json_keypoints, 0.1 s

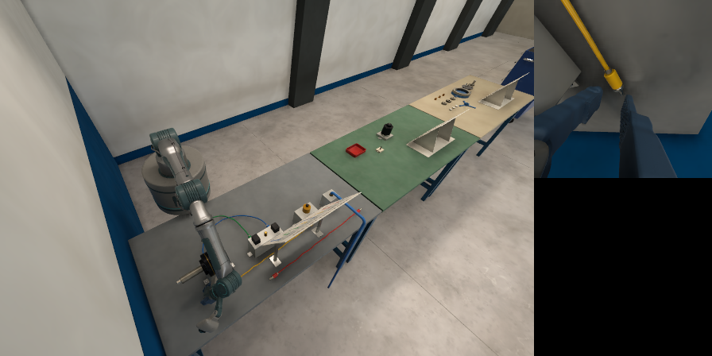R 692 -109 33, -26 -45 -85, 86 -51 1, 33. Base. Camera 1124 -63 1196, -59 36 -72, 51 86 2
{"arm": {"points": [723.0, -55.0, 135.6, 669.0, -95.6, 32.9, 714.7, -122.8, 33.4]}, "base": [0.0, 0.0, 0.000]}

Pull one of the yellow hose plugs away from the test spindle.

{"arm": {"points": [722.9, -54.2, 123.3, 668.9, -94.7, 20.6, 714.5, -122.0, 21.1]}}
